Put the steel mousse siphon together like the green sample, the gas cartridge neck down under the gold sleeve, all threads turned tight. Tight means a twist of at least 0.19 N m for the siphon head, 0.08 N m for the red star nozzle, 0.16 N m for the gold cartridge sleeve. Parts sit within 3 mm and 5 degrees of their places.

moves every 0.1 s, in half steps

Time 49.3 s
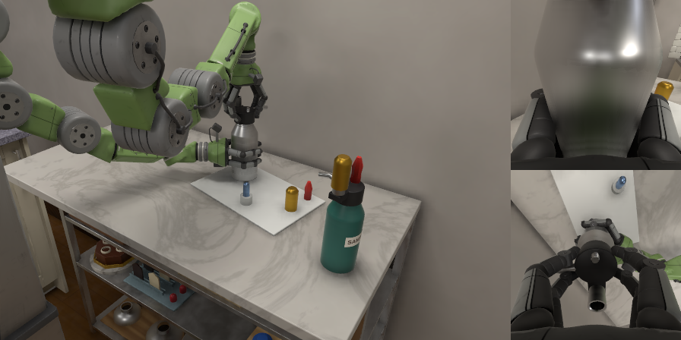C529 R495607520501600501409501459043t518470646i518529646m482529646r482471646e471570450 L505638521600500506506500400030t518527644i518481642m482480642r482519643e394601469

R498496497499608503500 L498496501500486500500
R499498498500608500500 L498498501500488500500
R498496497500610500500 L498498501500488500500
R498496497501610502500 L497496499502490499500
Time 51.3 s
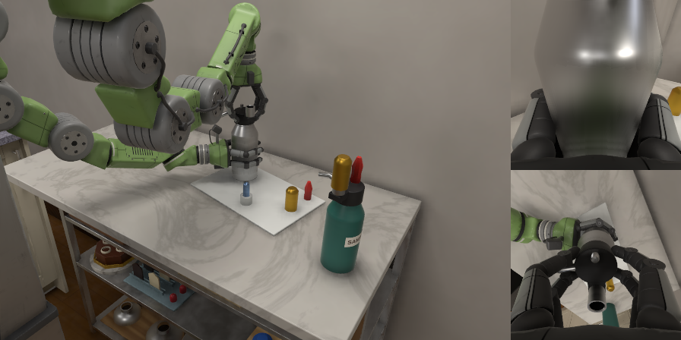C529 R495608520501600500592499539043t518470646i518530646m482529646r482471646e471573452 L505638522598500519519500402030t518527644i518481642m482480642r482519643e391603465

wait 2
R498496497t500510497i501484496m501484496r501515496 Lt501471487i499528490m499529490
Rt500503499i500494499m500494499r500505499
Rt500499500i500501500m500501500r500499500
Rt500499500i500501500r500499500
Rt500499500i500502500m500502500r500499500
Rt500498500i500502500m500502500r500498500
Rt500495500i500505500m500505500r500495500
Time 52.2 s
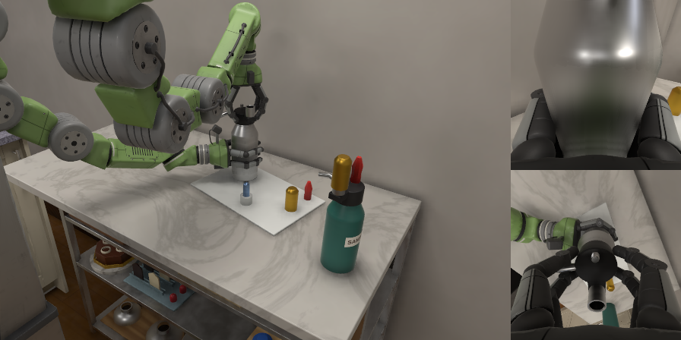C529 R495608520500600500592500539049t519468646i518532646m482532646r482468646e471573452 L505638522598500519519500402030t519527644i518481643m482480643r482519643e391603465

Ri500505500m500505500r500495500
hold
L496496498
hold
hold
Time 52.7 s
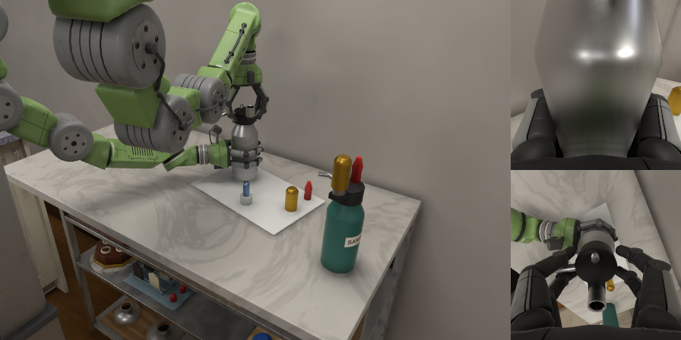C529 R495608520500600500592500539057t519463646i518537646m482537646r482463646e471573452 L505638522598500519519500402030t519527644i518481643m482480643r482519643e391603464

R498492497
R498472497
R498450497500498500500
R496438498500488500500
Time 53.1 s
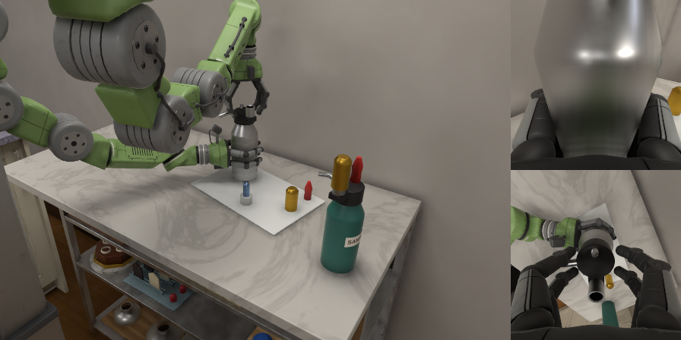C529 R495603520500600500592500539058t519463646i518537646m482537646r482463646e471568452 L505638522598500519519500402030t519527644i518481643m482480643r482519643e391603464

R496438498500476500500
R498452497500454500500e499438498
R498470497500432500500e499444494
R498486497500410500500e499458494
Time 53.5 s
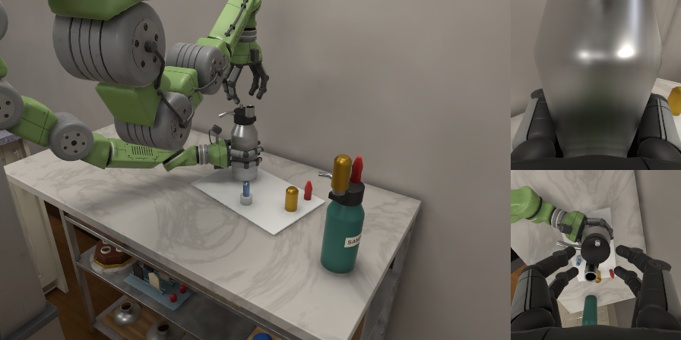C529 R495593520500600500575500566058t519463646i518537646m482537646r482463646e471556451 L505638522598500519519500402030t519527644i518481643m482480643r482519643e391603465

R498494497500394500500e498476497
R498496497500386500500
R498498497500386500500 L498498497500504500500
R498498497502386499500e501496502 L498498497500506500500
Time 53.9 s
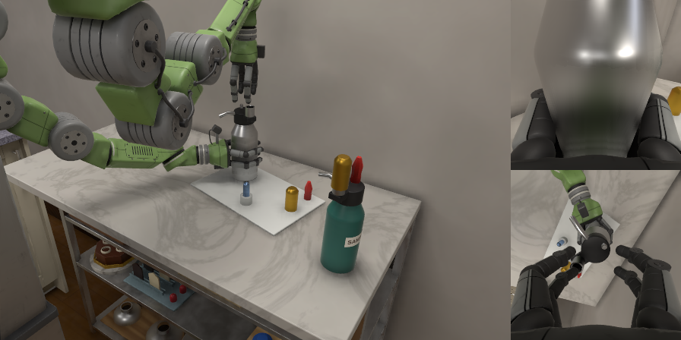C529 R495593520500600500507500600058t519463646i518537646m482537646r482463646e471551449 L505638522598500518518500402030t519527644i518481643m482480643r482519643e392603465

R498500497502386499500e502506503 L498498497500510500500
R498500497499386498500e501504506 L499498494500512500500
R497498499499386498500e501498506 L499496494500514500500
R497498499500384500500e501500506 L499496494500516500500
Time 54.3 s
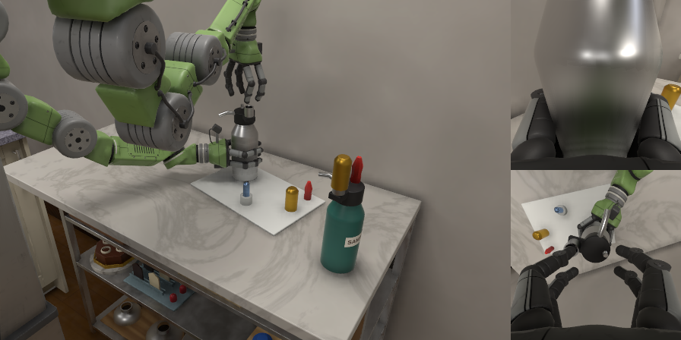C529 R495593520500600500432500573058t519463646i518537646m482537646r482463646e471552449 L505638521599500510510500401030t519527644i518481643m482480643r482519643e393602468

R498498497500384500500e502500503 L497496495500518500500
R498498497500384500500e502502503 L499496494500518500500
R498498497500386500500e500498504 L499496494502518499500e519484533
R498498497500386500500 L497496495502518499500
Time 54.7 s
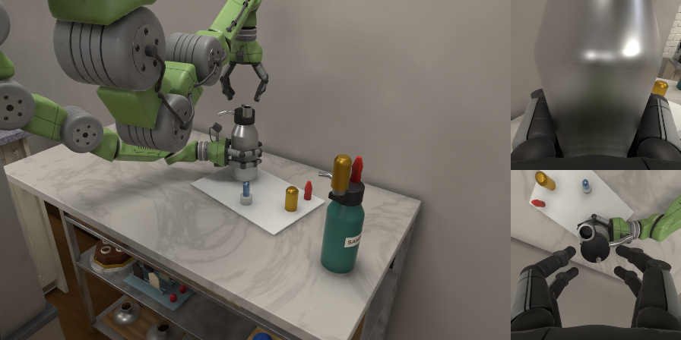C529 R494593520500600500400500499058t519463646i518537646m482537646r482463646e471552449 L505638520600500498498500400030t519527644i518481643m482480643r482519643e395601472

R499496498500386500500 L497496495500518500500
R499500498499386498500 L497498495500518500500t499471487m500530489
R496498498501384497500 L497498495500516500500
R495498496502384499500 L497496495500514500500
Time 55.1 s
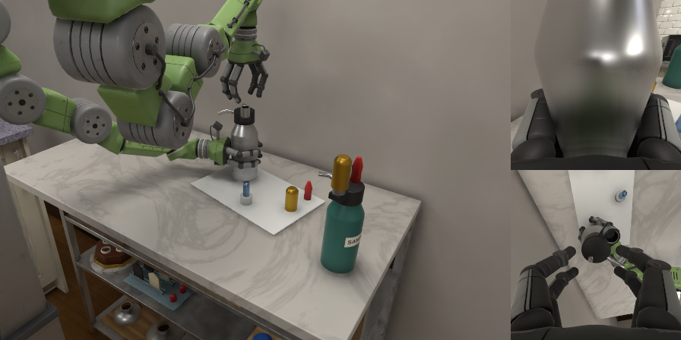C529 R495593520500600500432500426058t519463646i518537646m482537646r482463646e470547448 L505638519599500486486500401030t518527644i518481643m482480643r482519643e399598478

R496498498500384500500 L497496495500512500500
R499498498500386500500 L495496496502510499500
R499498498500386500500
R498498497500386500500
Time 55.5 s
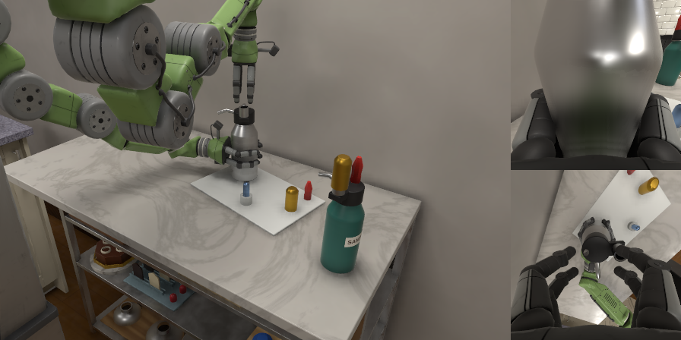C529 R494593520500600500508500400058t519463646i518537646m482537646r482463646e470546448 L505638518598500480480500402030t518527644i518481643m482480643r482519643e400596481

R498498497500384500500 L498498497
R498498497502384499500
R498498497502386499500
R498502497500392500500
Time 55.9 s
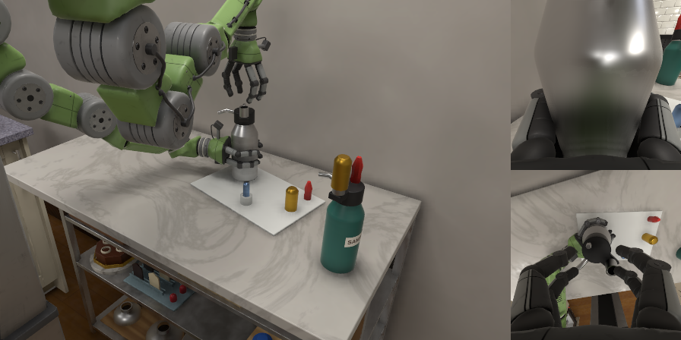C529 R494593520500600500578500438058t519463646i518537646m482537646r482463646e470547448 L505638518598500480480500402030t518527644i518481643m482480643r482519643e401596482

R498506497500400500500e504536511 Le502496503
R498516497500418500500
R498528497500440500500
R498536497500464500500
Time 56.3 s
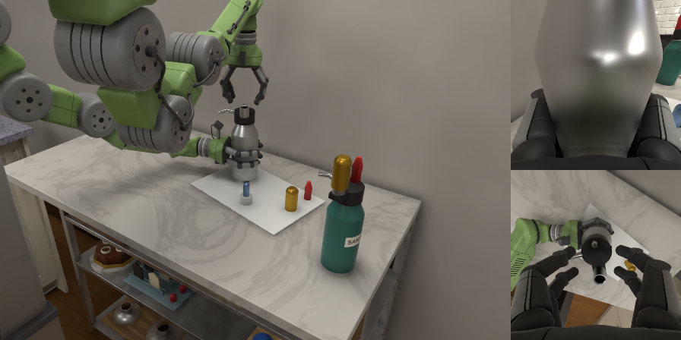C529 R495596520500600500600500493058t519463646i518537646m482537646r482463646e470552449 L505638518598500480480500402030t518527644i518481643m482480643r482519643e401596482

R498548497500482500500
R499550498
R499546498
R498528497
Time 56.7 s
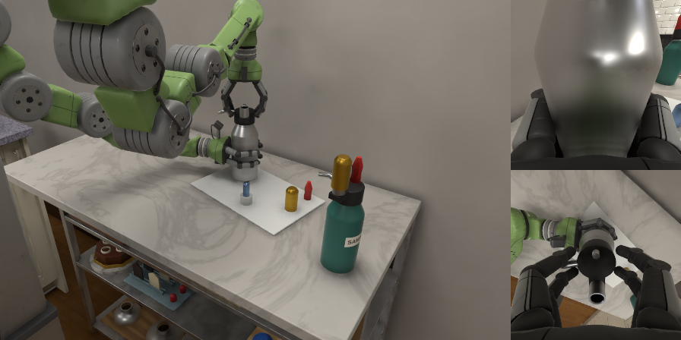C529 R495605520500600500600500501058t519463646i518537646m482537646r482463646e470558448 L505638518598500480480500402030t518527644i518481643m482480643r482519643e401596482

hold
L496496498
hold
Rt500502501i500498501m500498501r500502501
Rt500508501i500492501m500492501r500508501
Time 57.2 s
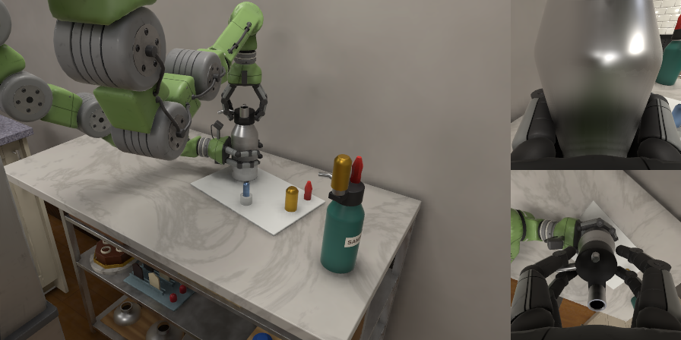C529 R495607520500600500600500501058t519463646i518537646m482537646r482463646e470559448 L505638518598500480480500402030t518527644i518481643m482480643r482519643e401596482

R499500498t500505500i500496500m500496500r500504500
Rt500505499i500492499m500492499r500508499
Rt500511497i500484496m500483496r500516496
R498498497500504500500t500517495i500476493m500475493r500525493
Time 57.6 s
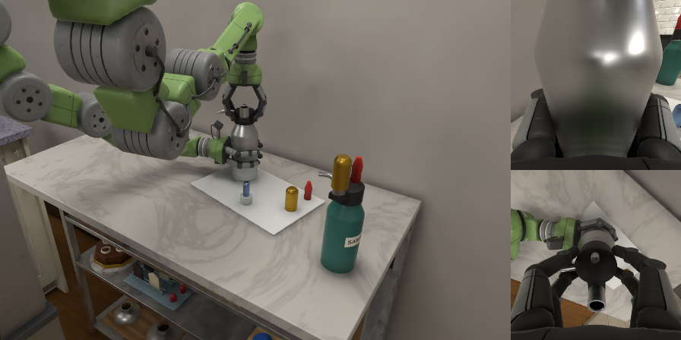C529 R495608520500600500600500501044t519470646i518530646m482531646r482469646e470559448 L505638518598500480480500402030t518527644i518481643m482480643r482519643e401596482

R498496497500508500500i500477493 L496496498500500500500
R498496497502520499500
R498496497502534499500
R498496497500554500500
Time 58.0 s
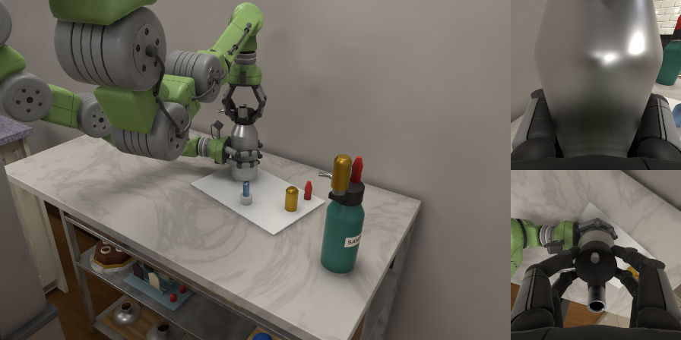C529 R495608520500600500599500487042t519471646i518529646m482530646r482470646e470560448 L505638518598500480480500402030t518527644i518481643m482480643r482519643e401596482

R498496497500570500500 L499496498500498500500i500527491m500530488
R499496498500588500500 L499496498500496500500
R498496497500600500500 L497496499500494500500
R498496497500604500500 L497496499500492500500
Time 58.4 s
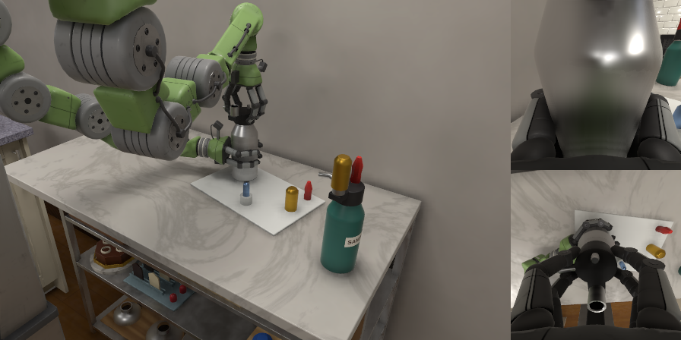C529 R495608520500600500575500433042t519471646i518529646m482530646r482470646e471564449 L505638518598500482482500402030t518527644i518481643m482480643r482519643e400596480

R498496497500604500500 L497496499500490500500
R498496497500606500500 L497496499500488500500
R498496497500606500500 L500496500500486500500
R498498497500606500500e501502506 L500498500500486500500
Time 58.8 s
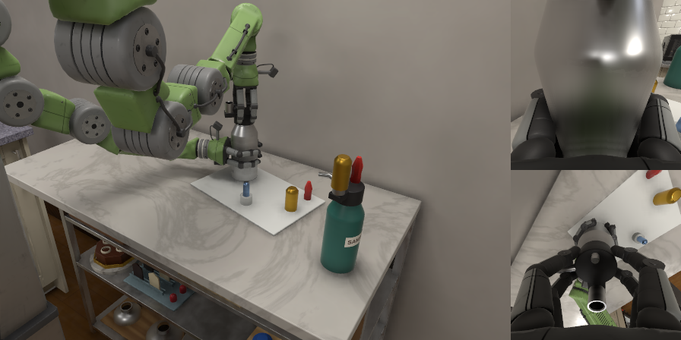C529 R495608520500600500509500400042t519471646i518529646m482530646r482470646e471568450 L505638519599500490490500401030t518527644i518481643m482480643r482519643e397598476

R498498497500606500500 L498496501500486500500e491508480
R497498495500606500500e500496504 L498498501502484499500
R497498495500606500500 L498498501502484499500
R496496498498604501500e503492505 L497496499500484500500
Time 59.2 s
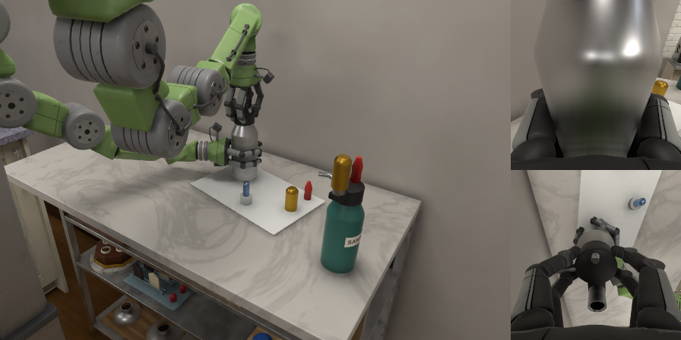C529 R495608520500600501438501422042t519471646i518529646m482530646r482470646e471569449 L505638520600499500500500400030t518527644i518481643m482480643r482519643e395600472

R498498497498606501500e503492505 L498498501500484500500e490512478
R498496497500606500500e503492505 L498496501500486500500
R498496497500606500500 L498496501500486500500
R496496498501606502500e503498505 L497496499500488500500
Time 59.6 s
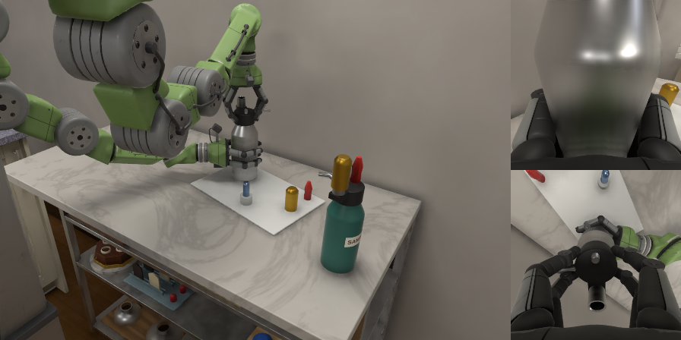C529 R495608520501600500401501486042t519471646i518529646m482530646r482471646e471569450 L505638521599500510510499401030t518527644i518481643m482480643r482519643e393601468

R496496498501606502500e506494506 L497496499502488499500
R498496497501606502500e503494505 L497496499502490499500
R498496497501606502500 L499496498502492499500
R498496497501606502500e503496505 L499496498500494500500
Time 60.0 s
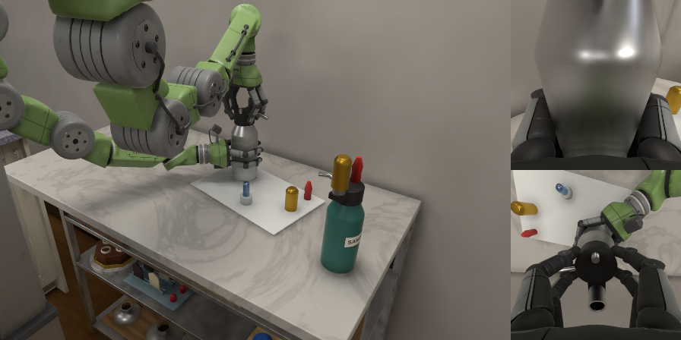C529 R495609520501600500418501558042t519471646i518529646m482530646r482471646e471569450 L505638522598500517517500402030t518527644i518481643m482480643r482519643e392602465

R499496498501606502500e503494505 L497496499500496500500
R498496497501606502500e503496505
R498496497501604502500e504500507 L498496497
R498496497501592502500
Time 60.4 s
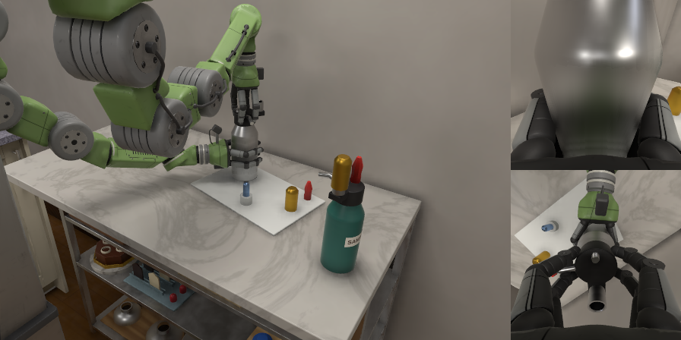C529 R495609520500600500480500598042t519471646i518529646m482530646r482471646e471568450 L505638522598500519519500402030t518527644i518481643m482480643r482519643e391603465

R498496497501578502500e502496503
R498496497502566499500
R498496497502554499500e501496502
R498496497503542501500
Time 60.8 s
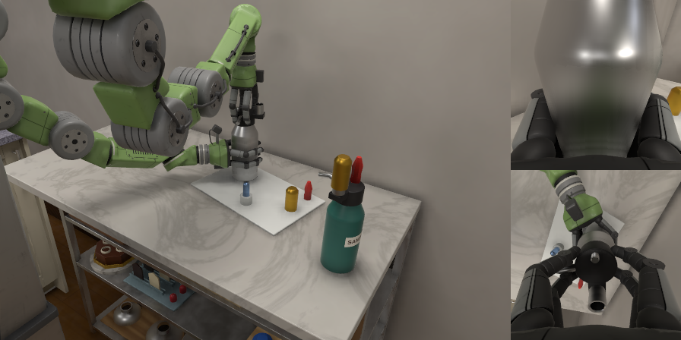C529 R495609520501600500524500597042t519471646i518529646m482530646r482471646e471569450 L505638522598500518518500402030t518527644i518481643m482480643r482519643e392602465

R498496497501534502500
R499496498500526500500
R499496498500518500500
R498496497502510499500
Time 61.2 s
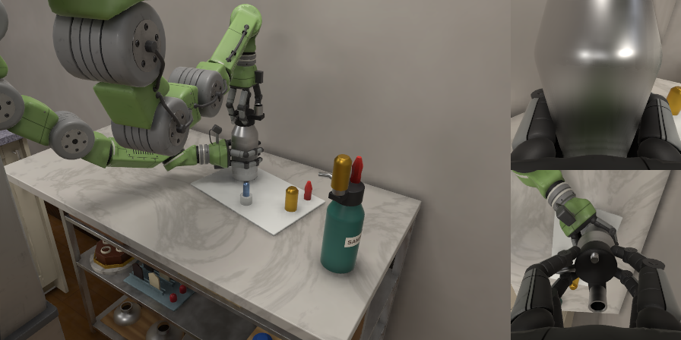C529 R495609520500600500545500590042t519471646i518529646m482530646r482471646e471569450 L505638522598500518518500402030t518527644i518481643m482480643r482519643e392602465

R498496497
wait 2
Rt500508498i500489497m500488497r500512497
Rt500499500i500499500m500499500r500501500
Ri500501500m500501500r500499500
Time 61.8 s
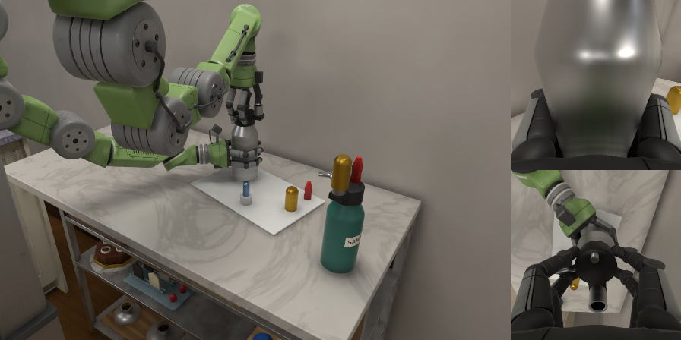C529 R495609520501600500545500589044t519470646i518529646m482531646r482470646e471569450 L505638522599500517517500401030t518527644i518481643m482480643r482519643e392602465

Rt500499500i500502500m500501500r500499500
Rt500499500i500502500m500502500r500498500
Rt500498500i500502500m500502500r500498500
Rt500495500i500506500m500505500r500494500
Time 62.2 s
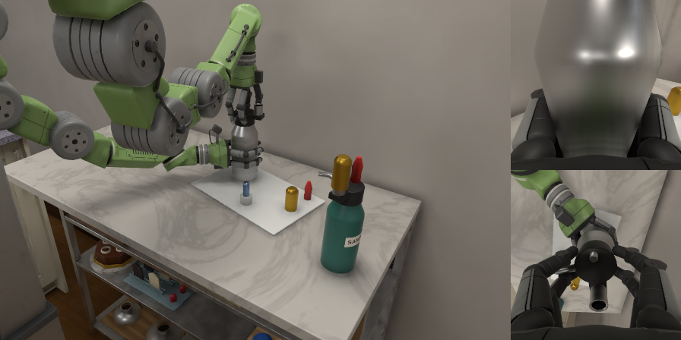C529 R495609520501600500546500589049t519467646i518532646m482533647r482468646e471569450 L505638522598500518518500402030t518527644i518481643m482480643r482519643e392602465

Ri500506500r500494500
Ri500504500r500496500
Ri500501500r500499500
hold
hold
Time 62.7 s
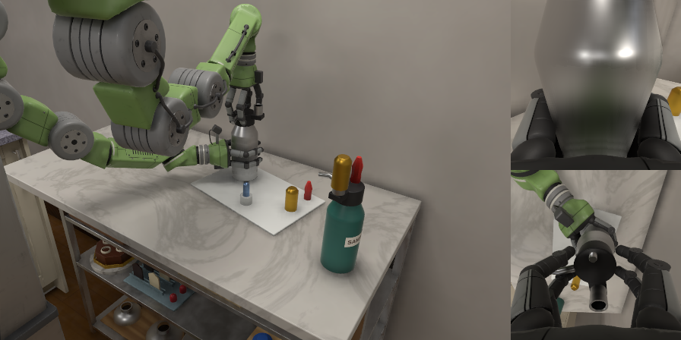C529 R495609520500600500547500588058t519463646i518537646m482537647r482463646e471569450 L505638522598500519519500402030t518527644i518481643m482480643r482519643e392602465

R498488497e501482502
R498470497e501464502
R504452495500496500500e505452501
R516440491500488500500e513444502
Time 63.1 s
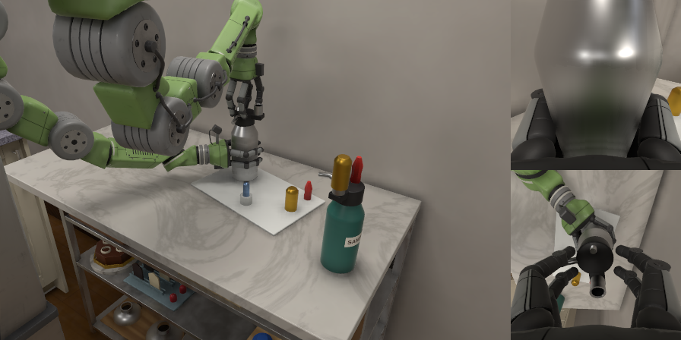C529 R496602520500600500545499589058t519463646i518537646m482537647r482463646e471563450 L505638522598500519519500402030t518527644i518481643m482480643r482519643e391602465

R541442483500466500500e522442498
R569454476500440500500e535444493
R590474472500416500500e545460494
R602502473500402500500e550484498
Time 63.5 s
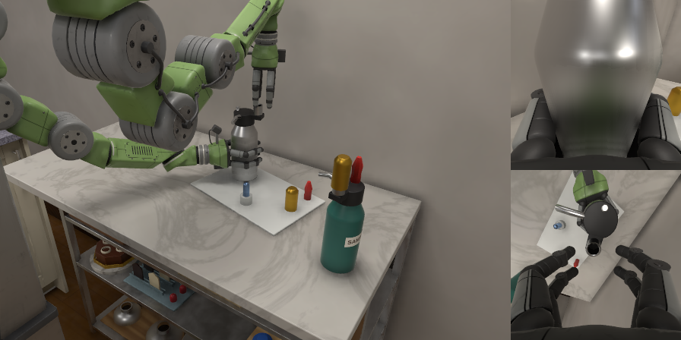C529 R508594516500600501509499600058t519463646i518537646m482537647r482463646e477553448 L505638522598500519519500402030t518527644i518481643m482480643r482519643e391603465

R599532475499394498500e551506500
R586558477499390498500e544524500
R570576477499390498500e536534495
R555588475502390499500e526544489 Le501500502
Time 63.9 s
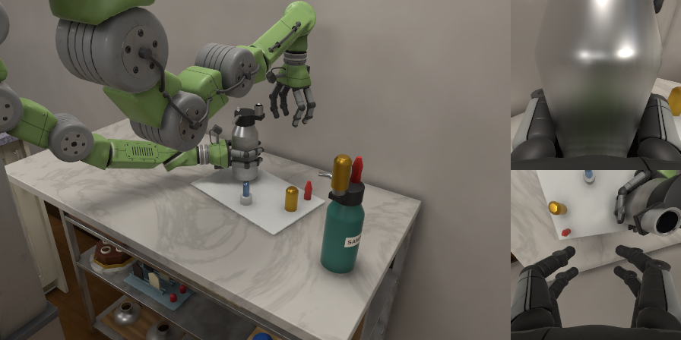C529 R527605512500600500437500577058t519463646i518537646m482537647r482463646e486556447 L505638522598500519519500402030t518527644i518481643m482480643r482519643e391603464

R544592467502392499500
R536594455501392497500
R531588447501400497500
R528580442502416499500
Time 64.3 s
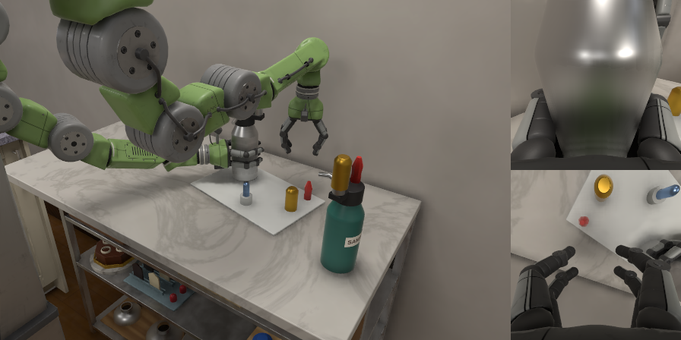C529 R536625504500600500401500513058t519463646i518537646m482537647r482463646e489565441 L505638522598500519519500402030t518527644i518481643m482480643r482519643e391603464

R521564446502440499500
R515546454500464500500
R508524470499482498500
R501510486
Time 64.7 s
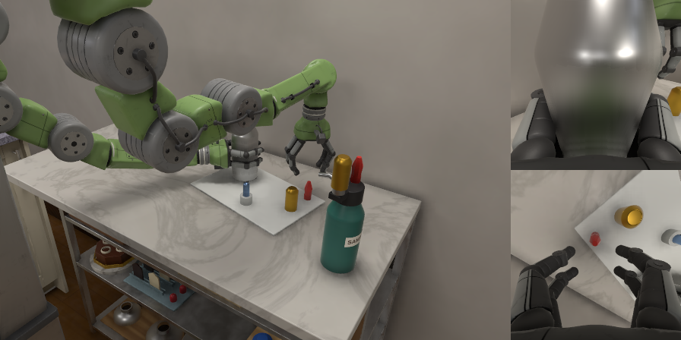C529 R540635495500600500402500482058t519463646i518537646m482537647r482463646e489571436 L505638522598500519519500402030t518527644i518481643m482480643r482519643e391603464

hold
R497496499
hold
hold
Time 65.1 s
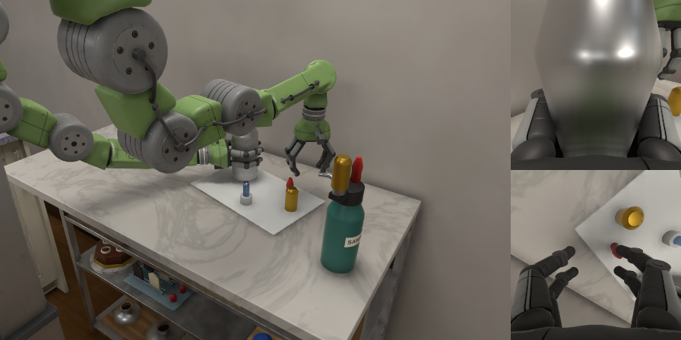C529 R540636494500600500402500481058t519463646i518537646m482537647r482463646e489571435 L505638522598500519519500402030t518527644i518481643m482480643r482519643e391603464

hold
hold
Li499528490m499529489r499473491
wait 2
R481498499500486500500t500505500i500495500m500494500r500505500
R464498502500468500500t500511500i500489500m500489500r500511500
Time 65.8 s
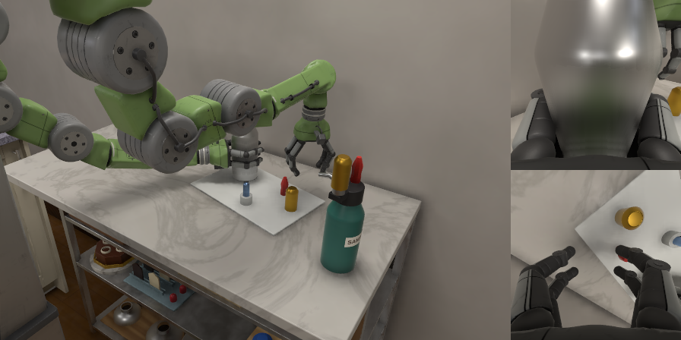C529 R539636494500600500402500478056t519464646i518536646m482536647r482464646e489571435 L505638522598500519519500402030t518527644i518481643m482480643r482519643e391603464

R449498504500442500500t500503500i500496500m500495500r500504500
R443496506500422500500t500508499i500488498m500488498r500512498
R439496506500410500500t500503500i500497500m500497500r500503500
R440496505500412500500i500496500m500495500r500504500
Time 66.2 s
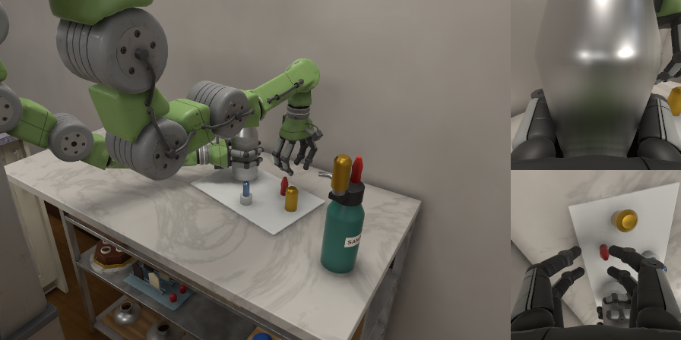C529 R529635496500600500425500433036t519473646i518525646m482525646r482474646e482572433 L505638522598500519519500402030t518527644i518481643m482480643r482519643e391603464

R447498505500430500500t500508498i500488497m500488497r500512497
R458500504500454500500t500501500i500498500m500498500r500501500
R475500501500476500500t500499501i500503501m500504501r500497501
Rr500494502
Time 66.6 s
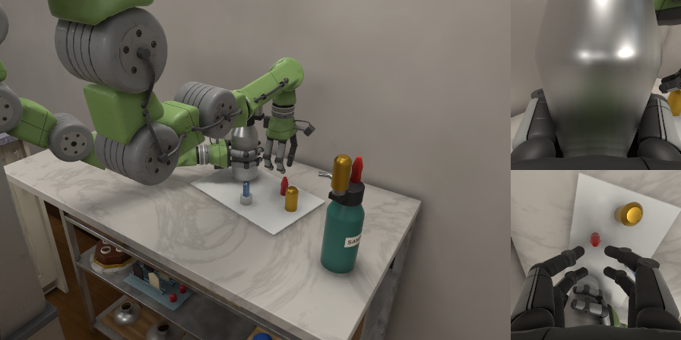C529 R521635497500600500454500411028t519476645i518521645m482520645r482479645e478572432 L505638522598500519519500402030t518527644i518481643m482480643r482519643e391603464

hold
hold
R497512499
R497526499
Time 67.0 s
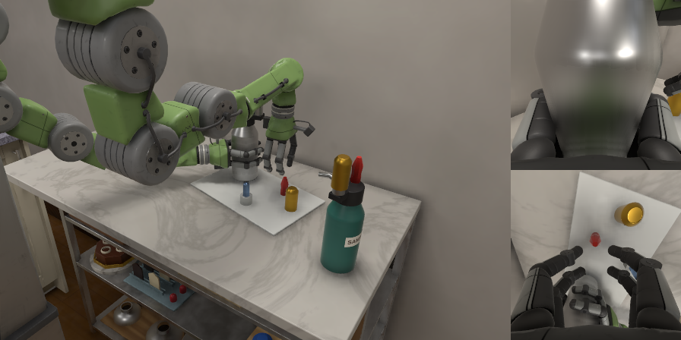C529 R520636497500600500455500411036t519474647i518526647m482526647r482475646e478572432 L505638522598500519519500402030t518527644i518481643m482480643r482519643e391603464

R497538499
R498542497
R498544497
R496536498
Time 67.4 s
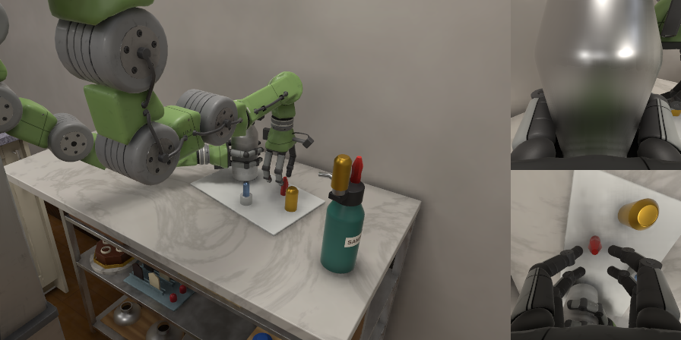C529 R520645497500600500455500411036t519474647i518526647m482526647r482475646e478576432 L505638522598500519519500402030t518527644i518481643m482480643r482519643e391603464

R497520499
hold
hold
hold
R499498498t500506500i500495500m500494500r500505500
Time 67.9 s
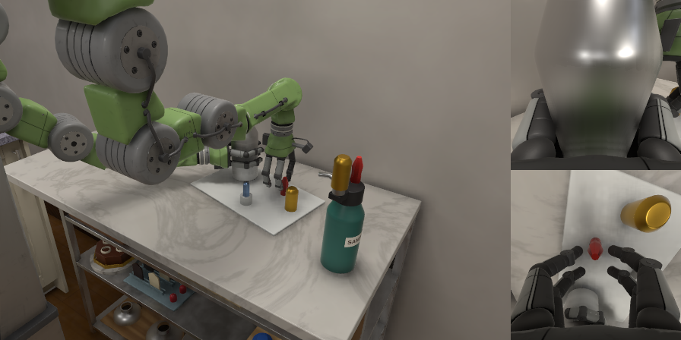C529 R520648497500600500455500411036t519474647i518526647m482526647r482475646e478577432 L505638522598500519519500402030t518527644i518481643m482480643r482519643e391603464

R501498497t500511500i500489500m500489500r500511500
Rt500512500i500488500m500488500r500512500
Rt500503499i500497499m500496499r500503499
Rt500506497i500491496m500492497r500507497
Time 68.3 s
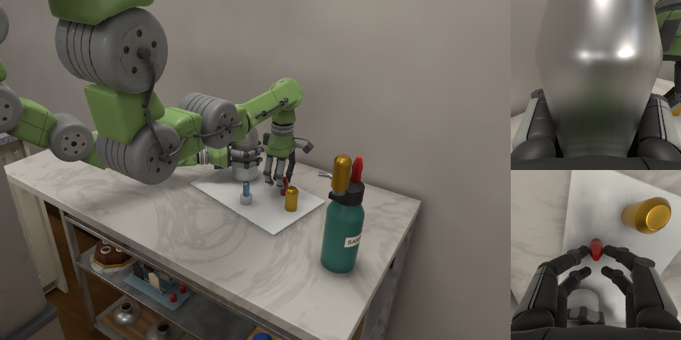C529 R521648497500600500455500411020t519483647i518519647m482516647r482484647e478577432 L505638522598500519519500402030t518527644i518481643m482480643r482519643e391603464

Rt500511495i500483493m500487494r500513494 Li499528490m499529489r499472490
Rt500513495i500481492m500484493r500516493
R497496499m500489495r500511495
R497480499500498500500t500514495i500480493m500492497r500508497
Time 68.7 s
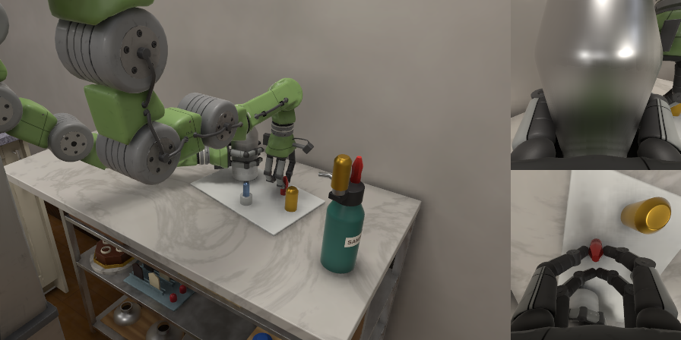C529 R521648497500600500455500411018t519483646i518517646m482506642r482494642e478577432 L505638522598500519519500402030t518527644i518481643m482480643r482519643e391603464

R497460499500496500500
R498434501500486500500e503484505 Le502496503
R501418506500474500500e506472510
R503404517500456500500e510460522
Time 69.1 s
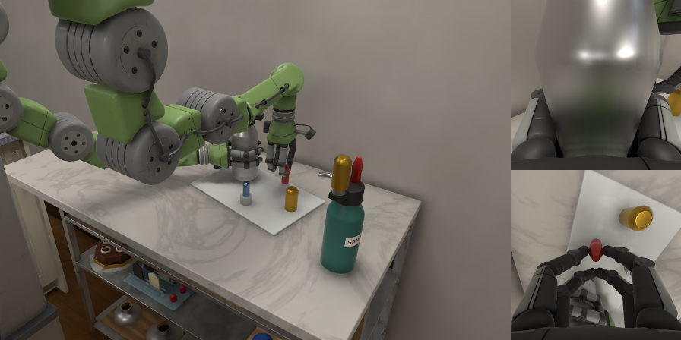C529 R521637498500600500464500407018t519483646i518518646m482506643r482494642e478574433 L505638522598500519519500402030t518527644i518481643m482480643r482519643e391603465

R505400527500440500500e517454532
R504404539500428500500e519454544
R503406549500422500500e521448552
R500410556500422500500e521444560
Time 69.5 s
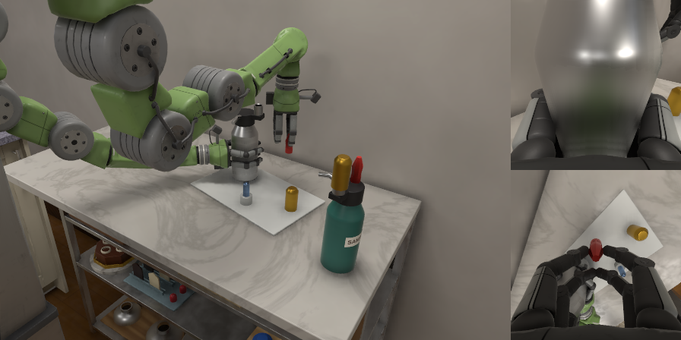C529 R523617506500600501512501401018t519483646i518518646m482506643r482494642e482564440 L505638522598500519519500402030t518527644i518481643m482480643r482519643e392603465

R496414560500422500500e519448563 Le501498502
R484418563500420500500e510446561
R468420560502420499500e500442556
R451424547502422499500e487450540
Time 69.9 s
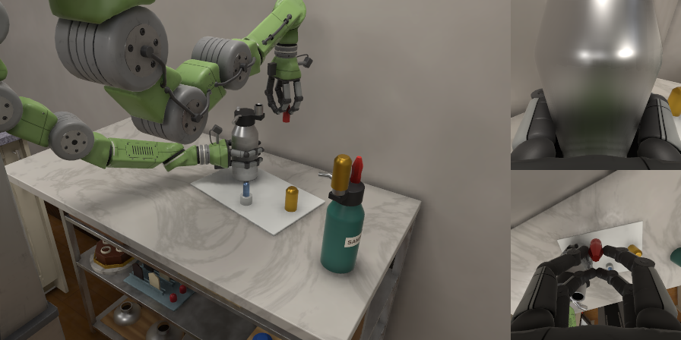C529 R520600519500600500563500422018t519483646i518517646m482506643r482494642e484552452 L505638522598500519519500402030t518527644i518481643m482480643r482519643e391602465

R433432532502424499500e475464529
R414446511500424500500e461476509 Le502504503
R405458493500428500500e454490492 Li499528490m499529489r499472490
R405480477500440500500 Li499528490m499529489r499472490
